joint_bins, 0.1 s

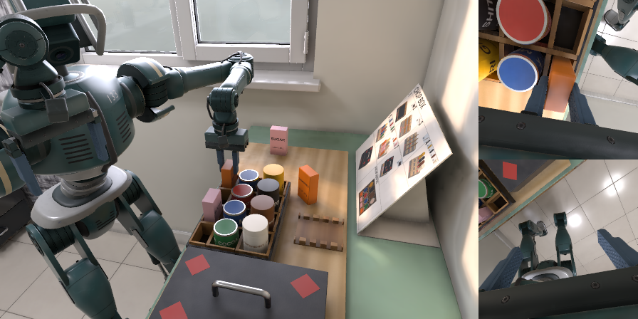R joints 143 44 -103 115 -46 98 -111, 314 -161 342, 0 0 -100, 0 -100 0, 110. L joints 88 73 -86 138 -89 91 -4, 306 252 107, 0 -1 -100, -93 -36 0, 30. Torso joints 354. Base. Camera 832 -353 638, -53 66 -53, 80 60 -5

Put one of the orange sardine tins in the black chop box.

128 128 128 128 128 128 128 255 128 128 128 128 128 128 128 92 128 128 128 128
